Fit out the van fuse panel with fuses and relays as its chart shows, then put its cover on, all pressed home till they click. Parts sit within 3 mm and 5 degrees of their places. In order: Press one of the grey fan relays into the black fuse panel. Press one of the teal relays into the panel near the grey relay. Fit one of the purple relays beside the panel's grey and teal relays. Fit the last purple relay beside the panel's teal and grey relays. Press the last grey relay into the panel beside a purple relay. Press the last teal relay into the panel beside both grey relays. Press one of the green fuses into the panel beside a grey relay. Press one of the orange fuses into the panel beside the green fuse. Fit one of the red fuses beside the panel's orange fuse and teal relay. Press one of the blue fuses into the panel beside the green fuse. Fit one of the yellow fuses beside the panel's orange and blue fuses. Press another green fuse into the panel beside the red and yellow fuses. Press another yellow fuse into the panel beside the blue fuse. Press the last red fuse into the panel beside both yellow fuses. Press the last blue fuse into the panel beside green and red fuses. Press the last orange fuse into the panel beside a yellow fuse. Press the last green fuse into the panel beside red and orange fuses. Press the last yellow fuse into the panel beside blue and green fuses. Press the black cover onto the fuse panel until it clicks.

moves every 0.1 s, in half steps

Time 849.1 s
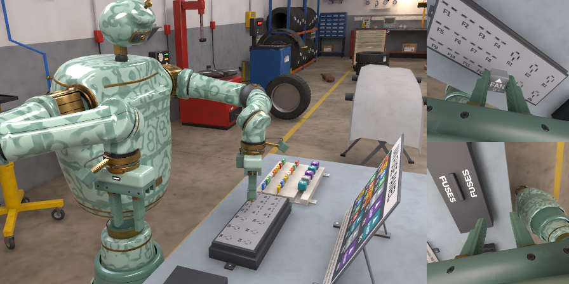C519 R457601420500600500408500538040e386553409 L526624497500600500487500401027e533569569

L451500451500538500500
L452510452499536498500
L456522457497534499500
L470536470498524501500
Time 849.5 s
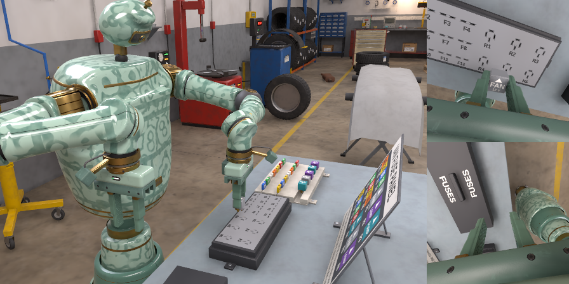C519 R457601420500600500408500538040e386553409 L516626487500600500462500408027e528572558

L484540486498512501500
L494528496
hold
L500500500500500500500
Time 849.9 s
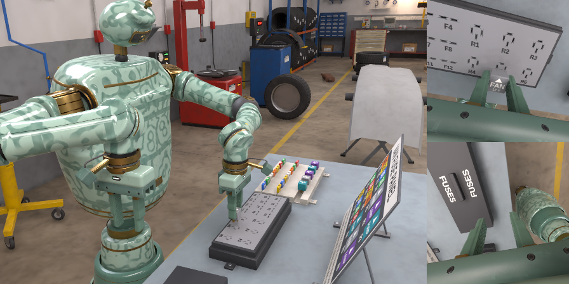C519 R458601420500600500408500538040e386553409 L514632485500600499457499410027e526576557

hold
hold
L502504495501500497500
L504512489500500496500
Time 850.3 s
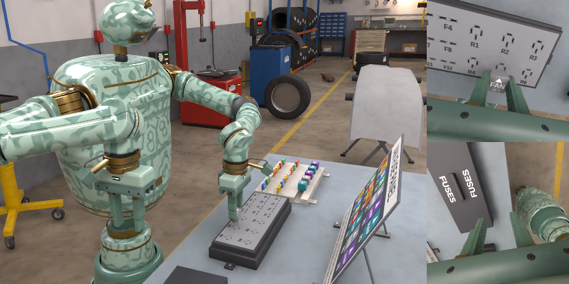C519 R457601420500600500408500538040e386553409 L515633485500600500457500410027e525576556

L505516491
L502516495
L500514500
L498514501
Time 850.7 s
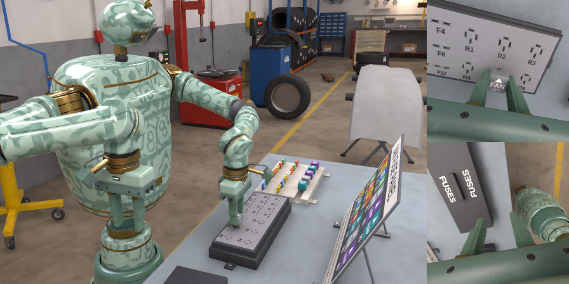C519 R457601420500600500408500538040e386553409 L515636483501600500456500410027e524578555

L501516502
L501518502
L501522502
L501526502502498499500
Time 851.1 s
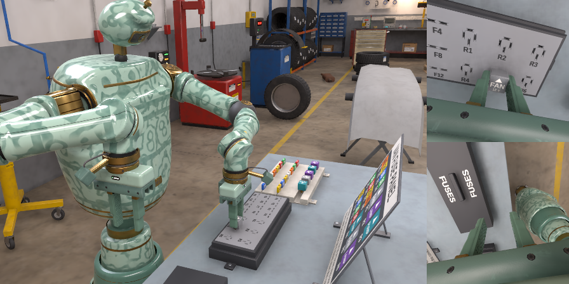C519 R457601420500600500408500538040e386553409 L515638483501600499456500410027e523580555

hold
L501512502
L501504502
L501498502
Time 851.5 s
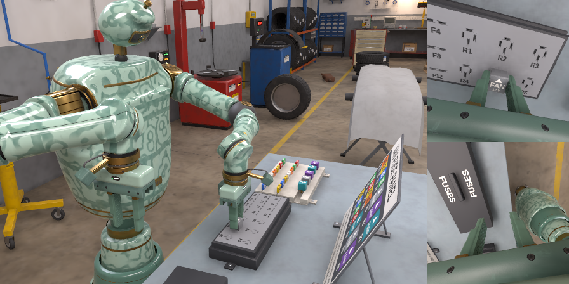C519 R457601420500600500408500538040e386553409 L515639483502600500457501410027e523580555

L501496502
hold
hold
L498498501500500500500
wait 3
